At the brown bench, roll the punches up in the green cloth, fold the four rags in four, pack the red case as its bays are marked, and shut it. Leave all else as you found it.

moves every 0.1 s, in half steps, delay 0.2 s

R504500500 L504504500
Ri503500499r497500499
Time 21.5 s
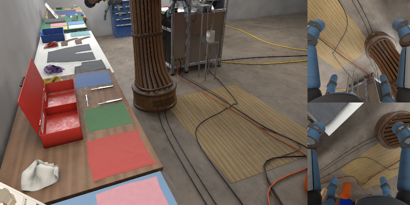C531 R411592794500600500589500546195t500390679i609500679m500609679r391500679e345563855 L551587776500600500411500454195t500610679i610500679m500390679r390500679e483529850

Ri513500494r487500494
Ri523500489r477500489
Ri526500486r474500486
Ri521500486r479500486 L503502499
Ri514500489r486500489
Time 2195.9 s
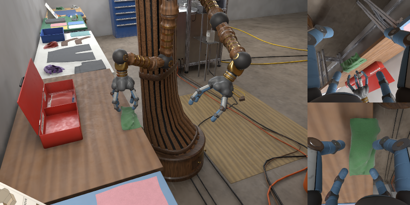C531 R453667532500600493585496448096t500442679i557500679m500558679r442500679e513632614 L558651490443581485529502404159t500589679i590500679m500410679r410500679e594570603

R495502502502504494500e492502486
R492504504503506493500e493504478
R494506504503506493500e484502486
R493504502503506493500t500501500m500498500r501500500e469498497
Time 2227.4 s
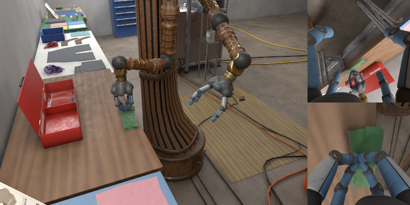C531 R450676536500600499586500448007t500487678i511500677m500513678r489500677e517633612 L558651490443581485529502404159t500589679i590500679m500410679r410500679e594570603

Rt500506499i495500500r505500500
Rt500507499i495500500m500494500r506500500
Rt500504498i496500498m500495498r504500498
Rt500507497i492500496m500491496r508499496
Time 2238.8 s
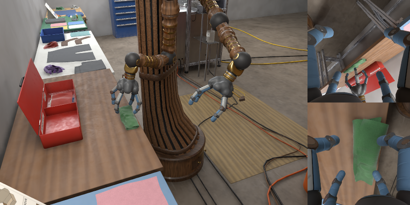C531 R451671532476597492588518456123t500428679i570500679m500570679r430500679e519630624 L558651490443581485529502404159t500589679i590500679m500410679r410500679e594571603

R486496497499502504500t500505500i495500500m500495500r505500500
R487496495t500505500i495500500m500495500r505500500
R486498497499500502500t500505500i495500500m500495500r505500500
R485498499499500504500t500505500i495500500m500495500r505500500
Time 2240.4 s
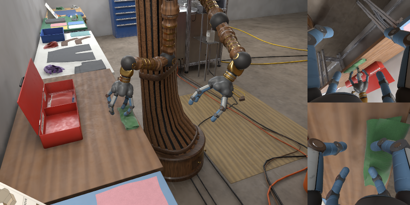C531 R442673529471595491586522455084t500448679i552500679m500552679r448500679e518631620 L558651490443581485529502404159t500589679i590500679m500410679r410500679e594571603

R507502505
R508500507m500501500
R508500507m500502500
R508500507
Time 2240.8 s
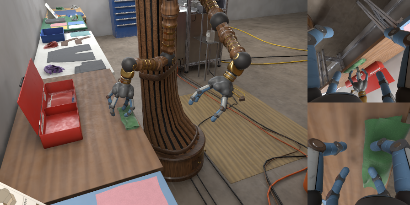C531 R443675529471595491586522455083t500448679i551499678m500551679r448500679e518631621 L558651490443581485529502404159t500589679i590500679m500410679r410500679e594571603

R509500505
R509500505i502501501m501501500
R509500505
R509500505m501502501
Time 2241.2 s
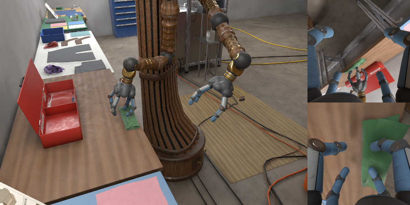C531 R445675530471595491586522455084t500448679i551499678m499551678r448500679e518631623 L558651490443581485529502404159t500589679i590500679m500410679r410500679e594571603

R509500505m501502501
hold
R500500504i502502501
hold
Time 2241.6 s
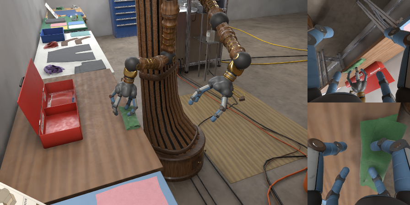C531 R447675530471595491586522455084t500448679i552499679m500552679r448500679e519630625 L558651490443581485529502404159t500589679i590500679m500410679r410500679e594571603

hold
Ri503501500m502502500
hold
R499492504
R500484504
R499478502i500500501m499500500
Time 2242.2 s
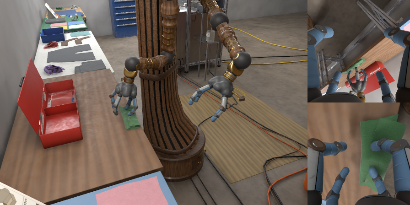C531 R447675530471595491586522455085t500448679i553500679m501553679r448500679e519630625 L558651490443581485529502404159t500589679i590500679m500410679r410500679e594571603

R499478502t500497500i501499500m499502500r497500500
R503486503
R507496505499498497500t500497500r497500500
R508500507t500496500i504500500m500503500r496500500
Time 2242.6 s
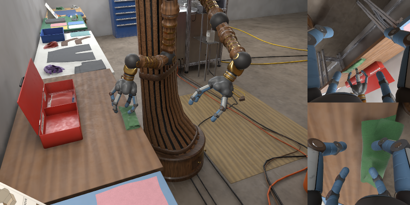C531 R447671531471595491586522455088t500446679i554500679m501554679r447500679e518630625 L558651490443581485529502404159t500589679i590500679m500410679r410500679e594571603

R508500507501500498500t500497500i503500500
R509500505501500498500t500495500i505500500m499505500r495500500e507500494
R509500505501500498500t500498500i503500500m499503500r497500500
R508500507501500496500t500495500i506500500m500506500r494500500
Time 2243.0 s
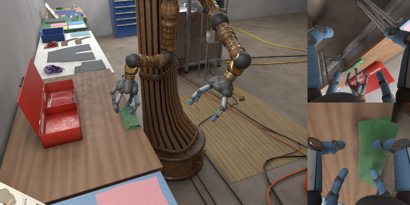C531 R449671531472596490587521455095t500442679i557500679m500557679r443500679e519630626 L558651490443581485529502404159t500589679i590500679m500410679r410500679e594571603

R509500505t500498500i503500500m500503500r497500500
R509498505501498498500t500494500i506500500m500506500r494500500
R508498507501498498500t500498500i503500500m500502500r498500500
R508500507t500493500i507500500m500507500r493500500
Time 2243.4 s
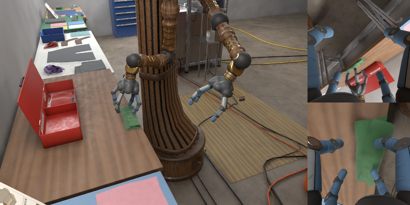C531 R452671532474596491588519456105t500438679i562500679m500562679r438500679e520630626 L558651490443581485529502404159t500589679i590500679m500410679r410500679e594570603

R509500505501500496500t500498500i503500500m500503500r497500500
R509498505t500493500i507500500m500507500r493500500
R509498505t500498500i502500500m500503500r497500500
R508500507499500497500t500493500i507500500m500507500r493500500
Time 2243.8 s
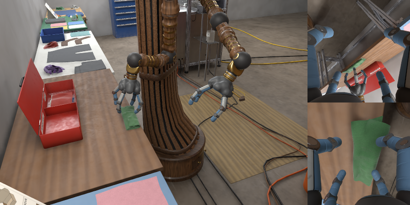C531 R454671533476597492588518457115t500432679i568500679m500567679r433500679e520630627 L558651490443581485529502404159t500589679i590500679m500410679r410500679e594570603

R508500507500498496500t500498500i502500500m500503500r497500500
R508500507t500493500i507500500m500507500r493500500
R508500507501500498500t500498500i503500500m500503500r498500500
R508500507501500498500t500493500i507500500m500507500r493500500
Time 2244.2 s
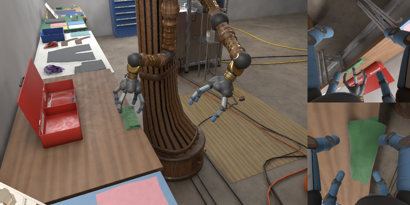C531 R456671534478597491589516457127t500427679i573500679m500573679r427500679e520629628 L558651490443581485529502404159t500589679i590500679m500410679r410500679e594570603

R509500505501500496500
hold
hold
hold
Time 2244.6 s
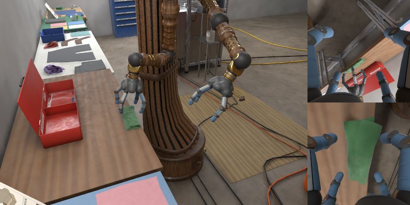C531 R458672535480598492589515457140t500420679i579500679m500580679r420500679e520629629 L558651490443581485529502404159t500589679i590500679m500410679r410500679e594570603

R505506504497498507500i501500500
R508514507494498517500
R510516508492500521500e519484546
R510516508492500521500m500501500r499500500e521484540
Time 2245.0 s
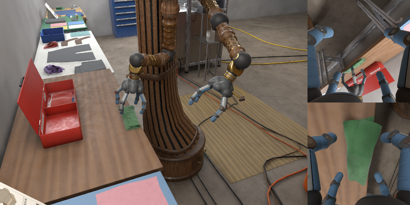C531 R458673535476597491589518458142t500419679i580500679m500580679r420500679e520628631 L558651490443581485529502404159t500589679i590500679m500410679r410500679e594570603

R509516505491500518500e515482540
R509518505491500518500t500499500i502500500e519484535
R505520504494500515500m500501500r499500500e518488522
R501520503496500509500t500498500m500502500r498500500
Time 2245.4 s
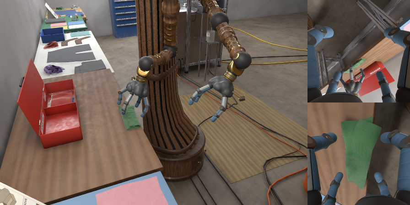C531 R460676535462591486585529456142t500419679i580500679m500581679r419500679e524624641 L558651490443581485529502404159t500589679i590500679m500410679r410500679e594570603

R497520501495500507500
R495518502496500505500t500499500m500501500r499500500
R493508502
R488500498501500496500t500501500r501500500
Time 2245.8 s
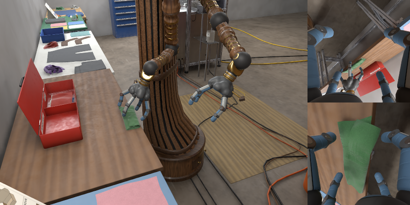C531 R460681535455588484583534455145t500417679i582500679m500582679r418500679e526622645 L558651490443581485529502404159t500589679i590500679m500410679r410500679e593570603

R484496496502500494500i499500500m500499500
R482498496503500493500
R488500498504500489500
R492502499506500483500t500502500i499500500m500498500r501500500
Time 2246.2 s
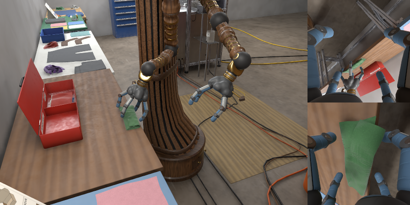C531 R458682535457589484583533455145t500418679i582500679m500582679r418500679e526623643 L558651490443581485529502404159t500589679i590500679m500410679r410500679e594570603

R493504502507500481500t500503500i496500500m500495500r505500500
R491506501507500481500t500501500i499500500m500498500r502500500
R492506499508500479500t500502500i496500500m500496500r505500500
R494504500507500481500t500499500i501500500m500501500r499500500
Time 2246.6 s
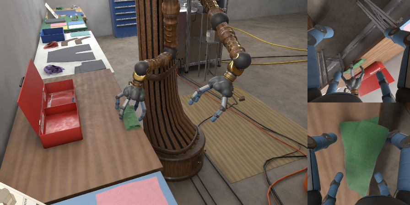C531 R456683534468594488587524457139t500420679i580500679m500579679r421500679e524626636 L558651490443581485529502404159t500589679i590500679m500410679r410500679e594570603

R496502500504500489500t500499500i501500500
Rt500499500
hold
hold
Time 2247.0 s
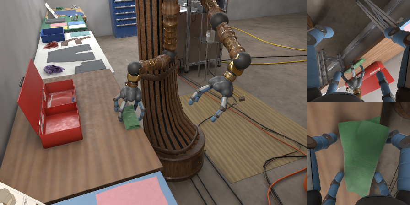C531 R455684533479597492589516458140t500420679i580500679m500579679r421500679e522629629 L558651490443581485529502404159t500589679i590500679m500410679r410500679e594570603

hold
R501498503t500502500i498500500m500499500r502500500
Rt500504500i495500500m500495500r505500500
R503500503499500502500t500503500i498500500m500498500r502500500
R503500503i498500500m500498500r502500500
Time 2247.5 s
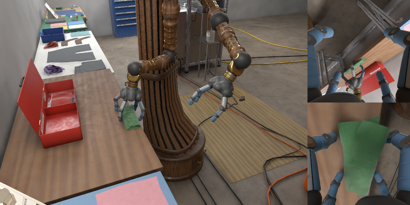C531 R455684534479597492589516458140t500420679i580500679m500579679r421500679e522629629 L558651490443581485529502404159t500589679i590500679m500410679r410500679e594570603

R503498503t500506500i492500500m500492500r509500500
R501498503497500501500t500503500i495500500m500496500r504500500
R502498501t500504500m500497500
R504498501499500502500t500504500i496500500m500495500r505500500
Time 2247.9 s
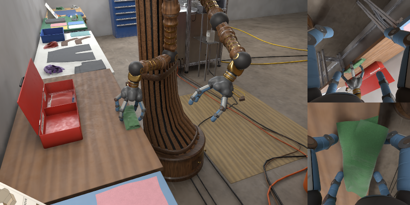C531 R456684534478597492589517458131t500424679i575500679m500575679r425500679e523629630 L558651490443581485529502404159t500589679i590500679m500410679r410500679e594570603

Rt500501500i498500500m500498500r502500500
R503500503499500502500t500502500i496500500m500496500r504500500
R503500503t500508499i489500499m500489499r511500499
R503500503499500502500t500513498i482500497m500482497r518500497
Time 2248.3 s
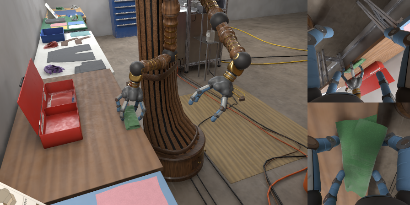C531 R457684534477597491589518458121t500429679i570500679m500569679r431500679e523628631 L558651490443581485529502404159t500589679i590500679m500410679r410500679e594570603

R503498503499500502500t500515498i480500497m500480497r520500497
R505498504499500502500t500511499i487500498m500488498r513500498
Rt500507500i493499500m499493500r507500500
R501500503499500502500
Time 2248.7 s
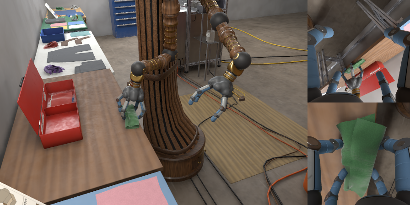C531 R458684534475596491589519458095t500440677i555501677m501555677r445500677e523628632 L558651490443581485529502404159t500589679i590500679m500410679r410500679e594570603

R502500501499500504500t500500501i500499501m499500501r499501501
Rt500497501i504499501m499504501r495501501
R501500503497500501500t500494501i509499501m499509501r491501501
R503500503497500501500i509499501m499509501r491500501
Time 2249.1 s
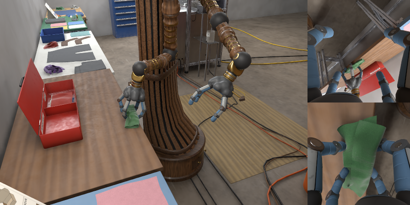C531 R458684534474596491588520457085t500446678i551501678m501551677r449499677e523627633 L558651490443581485529502404159t500589679i590500679m500410679r410500679e594570603

R503500503499500502500
Ri502500500
R499498502t500499500m500501500
hold
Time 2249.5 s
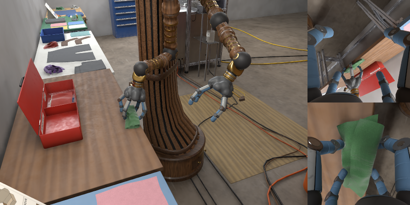C531 R459684534472596490588521457100t500440679i560500679m500560679r440500678e523627635 L558651490443581485529502404159t500589679i590500679m500410679r410500679e594570603

R499498502t500501500i498500500m500498500r502500500
R501498503t500504499i494500499m500495499r505500499
R503498503499500502500t500508499i489500498m500489498r510500498
Rt500499500i500501500m500500501r500500501
R501500503499500502500t500504500i495500500m500495500r505500500e507502498
R503500503t500509499i489500498m500489498r512500498
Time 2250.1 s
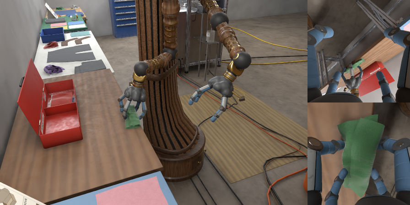C531 R459684534472595490588521457096t500442678i557500678m500558678r442500678e523627635 L558651490443581485529502404159t500589679i590500679m500410679r410500679e594570603

R503498503499500502500t500513498i483500496m500483496r518501496
R504500501499500504500t500513497i485500496m500485496r517501496
R503500503t500508498i491499498m500492498r511501498
R502498505499500502500t500504500i496499500m499496500r505501500
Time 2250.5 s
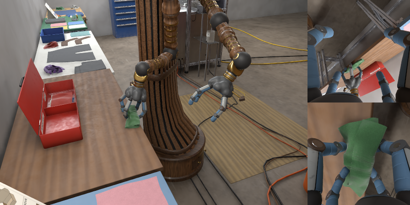C531 R460684534470595489587523457076t500450678i546501677m500546677r452499677e524627636 L558651490443581485529502404159t500589679i590500679m500410679r410500679e594570603

R501498503499500502500t500501501i499499501m499499501r501501501
R501500503499500502500t500499501i501499501m499502501r499501501
R503500503499500502500t500496502i506499502m499506502r495501502
Rt500494501i508499502m499508502r492501502
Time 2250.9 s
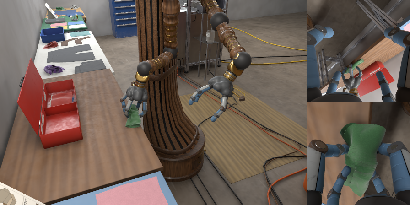C531 R461684534468594488587524457066t500456677i541501676m501541676r458499676e525626637 L558651490443581485529502404159t500589679i590500679m500410679r410500679e594570603

Rt500495501i508499502m499507502r493501502
Ri505499501r494501501
Ri503499500r498500500
hold
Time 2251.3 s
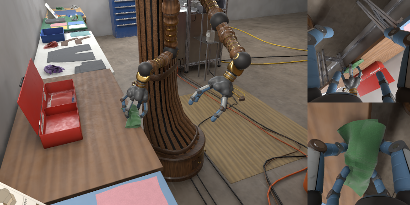C531 R461684534467594488587525457079t500450679i549500679m500549679r452500679e525626638 L558651490443581485529502404159t500589679i590500679m500410679r410500679e594570603

hold
R501498503496500505500
R503496503494500511500
R502496505496500511500
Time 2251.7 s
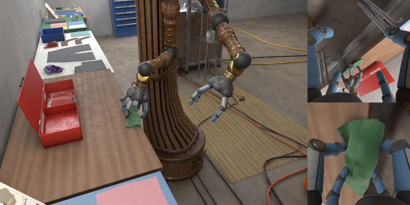C531 R461684534467593488587525457081t500450679i552500679m500550679r450500679e525626638 L558651490443581485529502404159t500589679i590500679m500410679r410500679e594570603

R502496505496500511500i499500500
R505496504494500517500
R505494504492500521500i498500500e521486523
R507494505492500521500
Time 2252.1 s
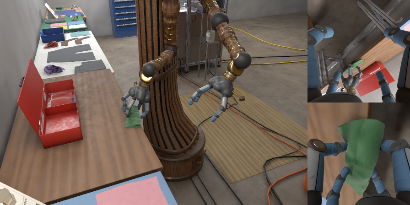C531 R461683534458590485584531456081t500449679i552500679m500550679r450500679e525624643 L558651490443581485529502404159t500589679i590500679m500410679r410500679e594570603

R507494505492500521500t500502500i498500500m500499500r501500500
R507498505492500522500t500504499i495500499m500494499r505500499
R506498507490500520500t500507498i490500497m500488497r511500497
R508498507490500520500t500511497i484500495m500483495r516500495
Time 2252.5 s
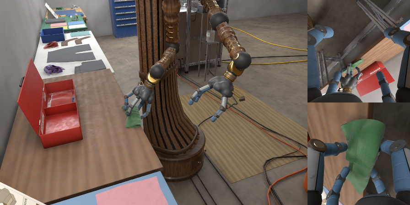C531 R462682535444581480578542454080t500451679i550500679m500550679r450500679e529620648 L558651490443581485529502404159t500589679i590500679m500410679r410500679e593570603

R499498502500500500500r512500497
Rt500506498m500491497r508500498
Rt500504500i494500499m500494499r505500500
Rt500499501i501500501m499500501r497500502
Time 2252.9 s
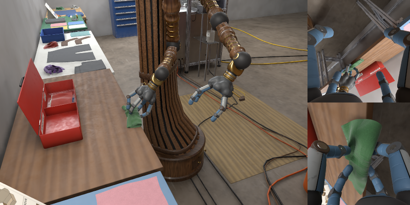C531 R463682535439577478575546452055t500461676i537500675m502536675r465500675e530618652 L558651490443581485529502404159t500589679i590500679m500410679r410500679e593570603

Ri500500501m499500501r497500502
Rt500500501i499500501m499499501r498500502
hold
Rr501500500
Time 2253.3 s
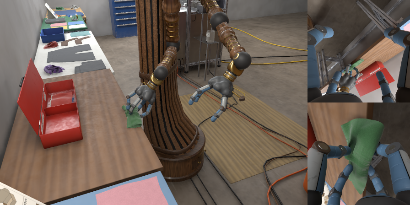C531 R463682535440577478576545453054t500462677i537500676m501536676r465500676e529619651 L558651490443581485529502404159t500589679i590500679m500410679r410500679e593570603

Ri499500500
Rt500499501i500500501m498500501r499500501
R497498503t500501500i498500500m498498500r501500500
R499496504497500503500t500502500i496500499m498496499r502500499e515498501
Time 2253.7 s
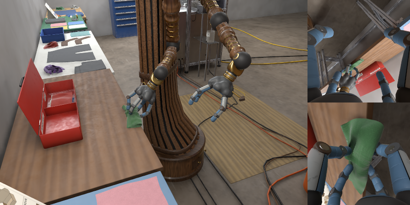C531 R463682535440577478576545453053t500463677i537500677m502536677r465500677e529619651 L558651490443581485529502404159t500589679i590500679m500410679r410500679e593570603

R502496505495500507500t500503500r503500499e523496502
R503496503496502509500t500502500i495499499m498495499
R503496503496500509500t500502500m499495499r502500500
R501498503497500507500i496499499m499495499r502500500
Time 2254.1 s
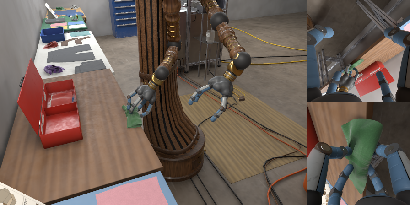C531 R464682535438575477574547452050t500465677i536501677m501535677r467500676e532618652 L558651490443581485529502404159t500589679i590500679m500410679r410500679e593570603

R501498503497500507500t500502500i495500499m499495499r502500500
R499498502496500509500m499495499r502500500
R500498504496500509500t500502499i495500498m499494498r503500499
R500498504495500507500t500502499i494500498
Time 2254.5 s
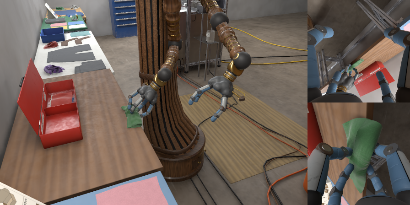C531 R464681535433570475571550451047t500467677i534500678m501533677r469500676e533617653 L558651490443581485529502404159t500589679i590500679m500410679r410500679e593570603

R499500502495500507500t500503499i493499497m499493497r504500499
R499498502497502507500t500503499i493500497m499492497r504500499
R499498504497502507500t500503499i492500497m499492497r504500499
R499498504496500509500t500503499i491500497m498491497r504500499
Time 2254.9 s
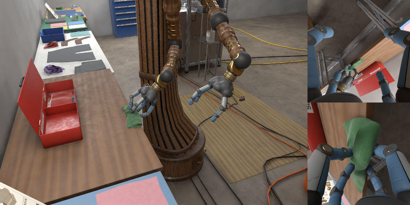C531 R465681535429566474568553450041t500470676i532500677m501531677r472500675e533616655 L558651490443581485529502404159t500589679i590500679m500410679r410500679e593570603

R500498504496500509500t500503499i491499496m498490496r505500498
R499498502496500509500t500504499i490499496m498489496r505500498
R499498502497500507500i493499497
R501500503497500507500t500501500i497500500m499497499r501501500
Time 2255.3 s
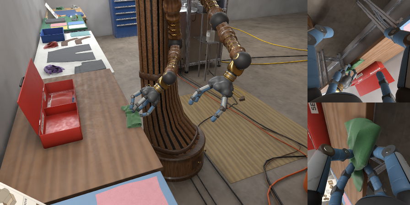C531 R465681536425561473565556448032t500474675i526500675m501525675r477500674e534615656 L558651490443581485529502404159t500589679i590500679m500410679r410500679e593570603

R503498503496500509500t500498501i501500501m499500501r499501501
R503498503496500509500t500497502i503499502m499502502r497502502
R501500503497500507500t500496502i504499502m499503502r496501502
R500500504497500507500t500497502i504499502m499504502r495501502e508500496
